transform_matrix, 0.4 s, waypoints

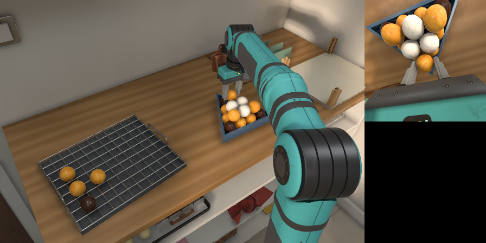R 632 -280 87, 0 0 -100, 7 100 0, 42. Camera -27 336 781, 62 -38 -69, -51 -86 2
matrix: -0.997 0.075 -0.001 0.632 0.075 0.997 -0.003 -0.280 0.001 -0.003 -1.000 0.087; gripper: 0.042

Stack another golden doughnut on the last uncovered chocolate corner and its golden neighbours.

matrix: -0.997 0.074 0.000 0.632 0.074 0.997 -0.003 -0.279 0.000 -0.003 -1.000 0.073
